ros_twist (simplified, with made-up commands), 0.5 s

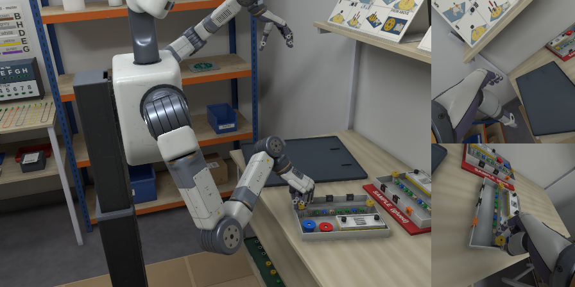R 468 -149 54, -1 -1 -100, 83 -56 0, 2, tips 3 34 124, 28 57 125, 6 45 69, -10 42 62, -21 40 56. L 551 297 464, 0 0 -100, -100 0 0, 96, tips 15 12 123, 21 -106 124, 4 -106 125, -13 -107 122, -28 -104 102. Base. Camera -8 -1138 814, 19 88 -44, 97 -23 -6

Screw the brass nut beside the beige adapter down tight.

right_twist: {linear: {x: 0.000, y: -0.001, z: -0.001}, angular: {x: 0.00, y: 0.00, z: 0.00}}
right_gripper: {position: 0.000}
right_thumb: {thumb_x: 0.011, thumb_y: -0.003, thumb_z: -0.004}
right_index: {index_x: -0.012, index_y: 0.006, index_z: -0.001}
right_middle: {middle_x: 0.000, middle_y: 0.000, middle_z: 0.000}
right_ring: {ring_x: 0.000, ring_y: 0.000, ring_z: 0.000}
right_little: {little_x: 0.000, little_y: 0.000, little_z: 0.000}
left_twist: {linear: {x: 0.000, y: 0.000, z: 0.000}, angular: {x: 0.00, y: 0.00, z: 0.00}}
left_gripper: {position: 0.096}
left_thumb: {thumb_x: 0.000, thumb_y: 0.000, thumb_z: 0.000}
left_index: {index_x: 0.000, index_y: 0.000, index_z: 0.000}
left_middle: {middle_x: 0.000, middle_y: 0.000, middle_z: 0.000}
left_ring: {ring_x: 0.000, ring_y: 0.000, ring_z: 0.000}
left_little: {little_x: 0.000, little_y: 0.000, little_z: 0.000}
cmd_vel: {linear: {x: 0.000, y: 0.000}, angular: {z: 0.000}}
